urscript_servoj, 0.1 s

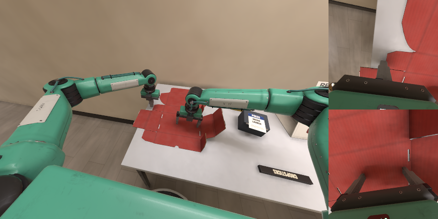R joints 92 22 -106 99 -90 74 -103, 550 -35 15, 0 1 -100, 1 -100 -1, 110. L joints 83 38 -91 87 86 -84 49, 651 216 26, -1 -1 -100, 0 -100 1, 0. Torso joints 513. Base. Camera 135 18 546, 68 15 -72, 21 -98 0
servoj([1.6091, 0.3818, -1.8460, 1.7330, -1.5761, 1.2987, -1.8035]) # right
rq_move(0) # right
servoj([1.4549, 0.6695, -1.5939, 1.5245, 1.4947, -1.4713, 0.8578]) # left
rq_move(255) # left
set_torso([0.513])
set_base([0.000, 0.000, 0.0000])

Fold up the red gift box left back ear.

servoj([1.5983, 0.3796, -1.8512, 1.7270, -1.5844, 1.2896, -1.8053]) # right
servoj([1.4360, 0.6671, -1.5981, 1.5005, 1.4778, -1.4518, 0.8388]) # left
set_base([0.000, 0.000, 0.0002])
